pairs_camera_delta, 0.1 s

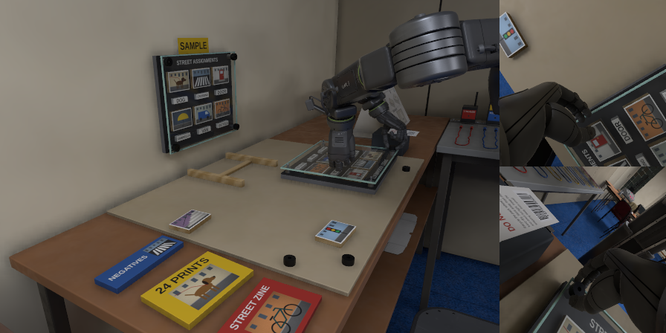R 473 -69 1201, 2 95 32, 91 11 -39, 17, tips 12 23 105, 20 54 105, 5 53 106, -8 34 56, -18 33 50. L 233 -21 953, 33 33 89, 17 -94 29, 14, tips 13 -26 104, 20 -52 105, 6 -53 106, -8 -34 55, -18 -33 50. Base. Camera 394, -2 -95 -32

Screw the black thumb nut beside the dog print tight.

R: position x=+0 y=+1 z=+1 rotation rx=+0.4 ry=+13.7 rz=+4.6 grip=-17 thumb thumb_x=+2 thumb_y=+15 thumb_z=-5 index index_x=-1 index_y=-6 index_z=-2 middle middle_x=+0 middle_y=-6 middle_z=-3 ring ring_x=+0 ring_y=+0 ring_z=-3 little little_x=+0 little_y=+0 little_z=-2 | L: position x=+0 y=+0 z=+0 thumb thumb_x=+0 thumb_y=+0 thumb_z=+0 index index_x=+0 index_y=+0 index_z=+0 middle middle_x=+0 middle_y=+0 middle_z=+0 ring ring_x=+0 ring_y=+0 ring_z=+0 little little_x=+0 little_y=+0 little_z=+0 | base forward=+0 left=+0 turn_left=+0.0
